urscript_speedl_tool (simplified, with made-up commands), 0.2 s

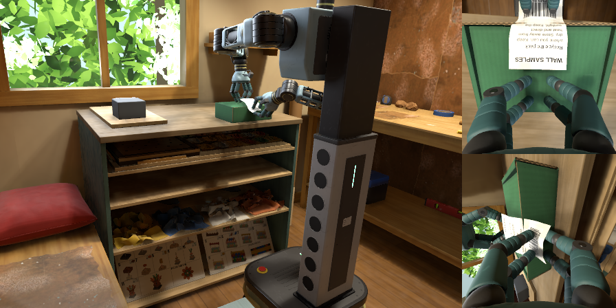R 135 269 1582, -49 50 72, 27 87 -42, 12, tips 19 -14 131, 19 14 130, -19 14 131, -19 -14 131. L 61 240 1695, 7 99 -11, -83 0 -55, 21, tips 19 19 131, 19 -18 131, -19 -16 131, -19 16 131. Base. Camera 1180, 1 29 96, 100 -4 0

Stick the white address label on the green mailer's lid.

right: speedl(in_tool([0.002, -0.012, 0.054, 0.00, 0.00, 0.00]), a=5)
right: rq_move(229)
right: set_thumb([0.000, 0.000, 0.000])
right: set_index([0.000, -0.002, 0.005])
right: set_middle([0.000, 0.000, 0.000])
right: set_ring([0.000, 0.000, 0.000])
left: speedl(in_tool([0.000, 0.000, 0.000, 0.00, 0.00, 0.00]), a=5)
left: rq_move(209)
left: set_thumb([0.000, 0.000, 0.000])
left: set_index([0.000, 0.000, 0.000])
left: set_middle([0.000, -0.008, 0.002])
left: set_ring([0.000, 0.005, 0.000])
set_base([0.000, 0.000, 0.00])
